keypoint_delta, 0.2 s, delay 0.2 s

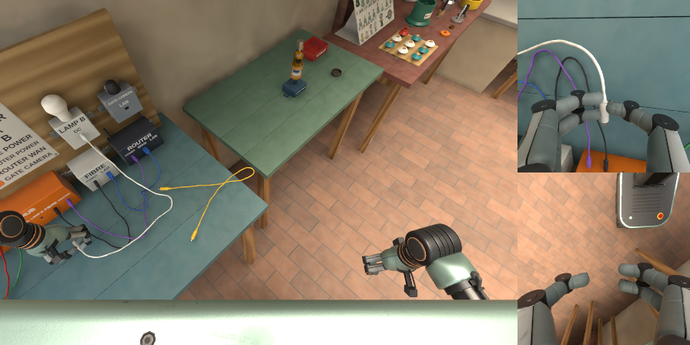R 336 740 145, -1 100 0, -100 -1 0, 36, tips 0 -27 130, 12 26 131, -12 26 131. L -525 744 205, 12 99 11, -69 16 -71, 3, tips 0 11 128, 12 -9 129, -12 -10 130. Base. Head 0 58. Camera 817, -1 85 52, 100 1 0

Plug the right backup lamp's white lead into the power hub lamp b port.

R487496503508500499499502499t500499501i500501500m500500501 L487508503507499502500500496t500484488i500514491m500516491 B519581501 E499499
